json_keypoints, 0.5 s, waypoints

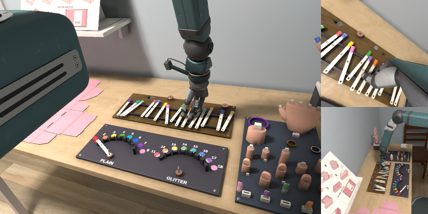R 519 -116 831, -53 12 -84, 82 -20 -54, 0, tips 47 47 119, 21 46 120, 5 40 64. Base. Camera -45 -256 1273, 76 33 -56, 34 -93 -9
{"arm": {"points": [582.2, -130.6, 931.8, 510.9, -114.1, 836.2, 527.3, -118.0, 825.4], "thumb": [46.8, 46.7, 118.6], "index": [20.7, 45.6, 119.7], "middle": [5.1, 39.8, 64.1]}, "base": [0.0, 0.0, 0.000]}

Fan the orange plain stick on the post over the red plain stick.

{"arm": {"points": [581.3, -132.5, 923.1, 510.3, -116.1, 827.2, 526.8, -119.8, 816.5], "thumb": [46.9, 46.6, 118.6], "index": [20.7, 45.8, 119.8], "middle": [5.1, 39.9, 64.0]}, "base": [0.2, 0.0, 0.001]}
